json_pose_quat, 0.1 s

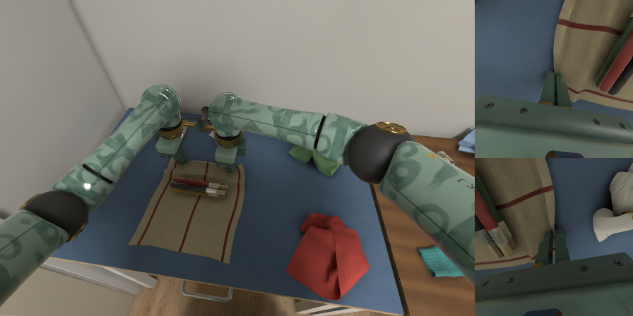R 533 21 793, 1 0 -100, 98 -17 1, 6. L 560 168 793, 0 0 -100, -99 16 0, 2. Base. Head 0 52. Camera 165 0 1307, 62 0 -79, 0 -100 0
{"right": {"position": [0.533, 0.021, 0.793], "rotation": [0.004, 0.766, 0.643, 0.002], "gripper": 0.006}, "left": {"position": [0.560, 0.168, 0.793], "rotation": [0.002, 0.649, -0.761, 0.000], "gripper": 0.002}, "base": [0.000, 0.000, 0.000], "head": [0.002, 0.907]}

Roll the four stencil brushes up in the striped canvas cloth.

{"right": {"position": [0.532, 0.020, 0.790], "rotation": [0.004, 0.766, 0.643, 0.001], "gripper": 0.007}, "left": {"position": [0.558, 0.169, 0.789], "rotation": [0.003, 0.649, -0.761, -0.002], "gripper": 0.004}, "head": [0.002, 0.908]}
